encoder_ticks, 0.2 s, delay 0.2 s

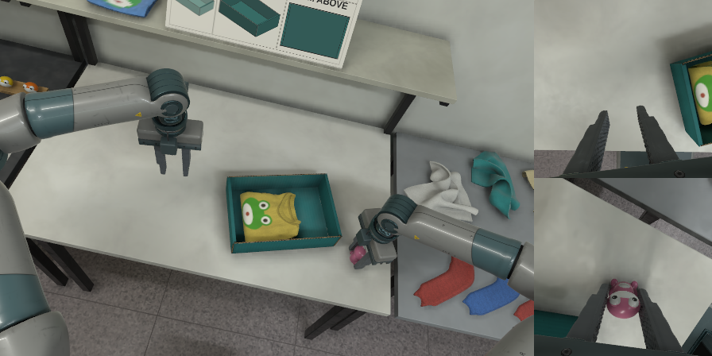R joints 106 47 -123 113 -88 67 -47, 549 -273 779, 0 0 -100, -94 -33 0, 43. L joints 104 44 -93 105 -79 94 71, 587 241 942, 0 1 -100, 17 -99 -1, 42. Torso joints 584. Base. Camera 108 40 1745, 54 -2 -84, 19 -97 14
3260,2584,651,3339,1052,2806,1515,43,3230,2553,984,3243,1147,3113,2851,42,584,0,0,2048

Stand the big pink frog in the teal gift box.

3260,2586,652,3341,1050,2804,1515,38,3230,2553,984,3243,1147,3113,2851,42,584,0,0,2048
